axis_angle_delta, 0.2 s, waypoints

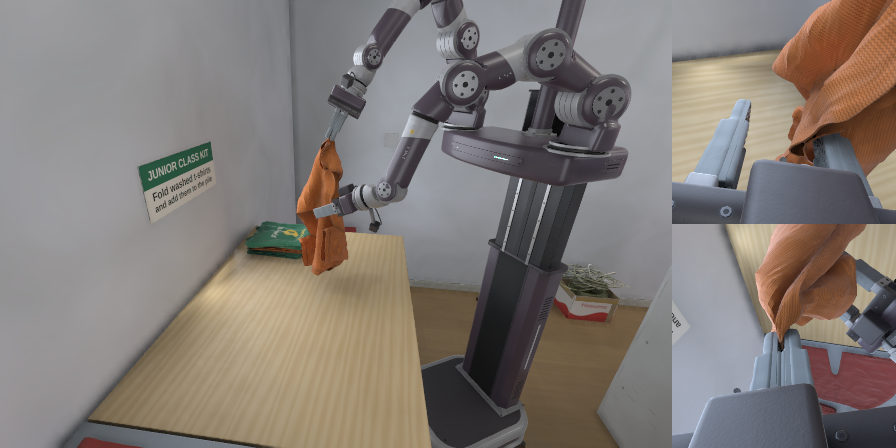R 521 -188 506, 47 0 -88, -79 45 -42, 3. L 554 -146 302, 52 -73 -44, -82 -58 -1, 52. Base. Camera 857 680 647, -35 -85 -40, -93 37 2

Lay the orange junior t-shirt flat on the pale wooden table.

right position: 0.0 0.0 0.0; rotation: 0.00 0.01 -1.00 0.1; gripper: 0.1
left position: -0.1 -0.1 0.0
base: 0.0 0.0 0.0
